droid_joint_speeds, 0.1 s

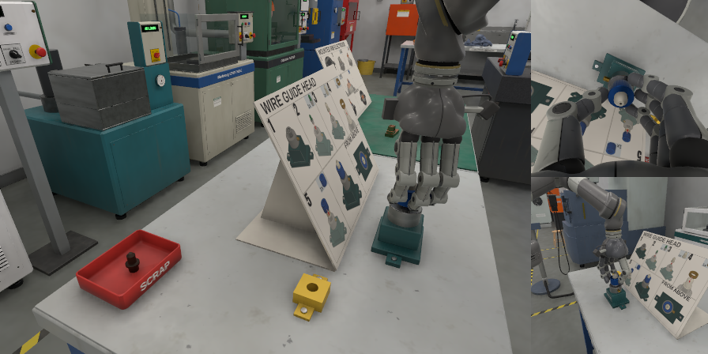R joints -5 68 -79 132 58 80 151, 257 -338 963, 0 0 -100, 45 89 0, 44, tips 0 -31 175, 30 22 176, 0 37 179, -30 22 176. Torso joints 862. Base. Camera 671 30 1236, -33 -83 -46, -93 37 0

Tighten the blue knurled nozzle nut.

[0.10, -0.41, 0.23, 0.02, -0.01, -0.51, -1.81, 0.62, 0.000, -0.049, 0.000, 0.000, 0.056, 0.010, 0.000, 0.000, 0.000, 0.000, 0.056, 0.010, 0.000, 0.000, 0.000, 0.00]
